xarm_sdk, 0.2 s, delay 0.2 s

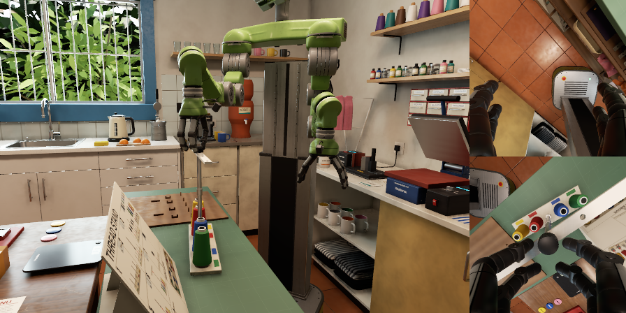R 627 -51 335, -1 0 -100, 98 18 -1, 37, tips 18 -26 147, 18 27 147, -18 18 145, -18 -17 144. L 358 288 207, 0 0 -100, 0 -100 0, 126, tips 18 74 147, 18 -74 147, -18 -74 147, -18 74 147. Base. Camera 1414 523 484, -86 -47 -18, -48 88 1
right.set_servo_cartesian([627.4, -50.8, 335.1, -179.7, -0.2, 100.1])
right.set_gripper_position(250)
right.move_thumb(18.1, -25.8, 146.9)
right.move_index(18.4, 27.4, 146.8)
right.move_middle(-18.4, 18.0, 144.7)
right.move_ring(-18.4, -17.1, 144.2)
left.set_servo_cartesian([358.0, 288.1, 207.1, -180.0, 0.1, 0.0])
left.set_gripper_position(850)
left.move_thumb(18.4, 74.0, 146.6)
left.move_index(18.4, -74.1, 146.5)
left.move_middle(-18.4, -74.1, 146.5)
left.move_ring(-18.4, 74.1, 146.5)
base.move(0.0, 0.0, 0.0)

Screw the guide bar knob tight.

right.set_servo_cartesian([639.7, -41.8, 335.3, -180.0, -0.2, 149.2])
right.set_gripper_position(253)
right.move_thumb(18.1, -26.6, 146.9)
right.move_index(18.4, 26.4, 146.8)
right.move_middle(-18.4, 26.0, 146.7)
right.move_ring(-18.4, -26.5, 146.3)
left.set_servo_cartesian([358.0, 288.3, 207.1, -180.0, 0.1, 0.0])
base.move(0.0, 0.1, 0.0)
